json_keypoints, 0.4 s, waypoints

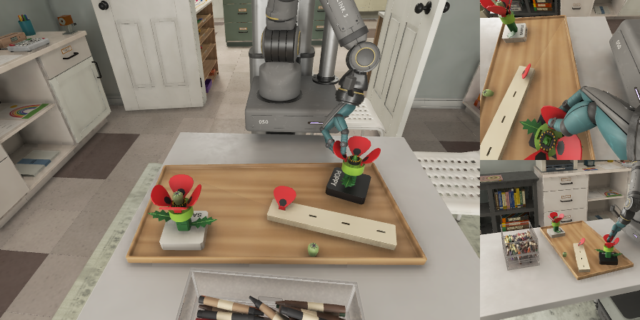R 356 151 113, 66 27 -70, -35 -71 -61, 0, tips 15 31 104, 18 41 105, 4 42 104. Base. Camera 951 7 518, -80 -13 -59, -13 99 -5
{"arm": {"points": [276.6, 118.8, 197.2, 359.2, 158.4, 119.0, 352.1, 144.2, 106.9], "thumb": [15.4, 31.3, 104.1], "index": [18.1, 41.1, 105.1], "middle": [4.0, 42.2, 104.1]}, "base": [0.0, 0.0, 0.000]}

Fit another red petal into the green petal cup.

{"arm": {"points": [274.3, 118.8, 203.0, 357.1, 158.9, 125.1, 348.8, 142.5, 111.1], "thumb": [15.4, 28.0, 104.4], "index": [18.4, 44.1, 106.4], "middle": [4.0, 45.2, 104.1]}, "base": [-0.1, 0.0, 0.000]}
